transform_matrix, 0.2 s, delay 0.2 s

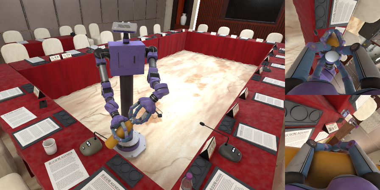R 858 -138 235, 86 27 -44, 42 14 90, 9, tips 0 -16 171, 13 -2 170, -2 12 169, -14 -1 170. L 792 -75 347, 9 -69 -72, 99 -2 14, 37, tips 0 28 177, 29 9 177, 10 -28 177, -26 -9 176. Camera 1635 -249 1044, -83 22 -51, 24 97 3
right matrix: -0.302 0.419 0.856 0.858 0.953 0.142 0.266 -0.138 -0.010 0.897 -0.443 0.235; gripper: 0.009; thumb: 0.000 -0.016 0.171; index: 0.013 -0.002 0.170; middle: -0.002 0.012 0.169; ring: -0.014 -0.001 0.170
left matrix: 0.108 0.990 0.089 0.792 0.720 -0.016 -0.693 -0.075 -0.685 0.139 -0.715 0.347; gripper: 0.037; thumb: 0.000 0.028 0.177; index: 0.029 0.009 0.177; middle: 0.010 -0.028 0.177; ring: -0.026 -0.009 0.176

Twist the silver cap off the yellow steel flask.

right matrix: -0.294 0.417 0.860 0.858 0.955 0.146 0.257 -0.139 -0.018 0.897 -0.441 0.237; gripper: 0.000; thumb: -0.003 -0.004 0.164; index: 0.010 0.001 0.169; middle: 0.001 0.005 0.165; ring: -0.002 -0.009 0.164
left matrix: -0.622 0.777 0.091 0.792 0.520 0.497 -0.695 -0.073 -0.585 -0.386 -0.713 0.349; gripper: 0.023; thumb: 0.000 0.010 0.167; index: 0.000 -0.008 0.160; middle: -0.006 0.001 0.159; ring: 0.002 0.007 0.159
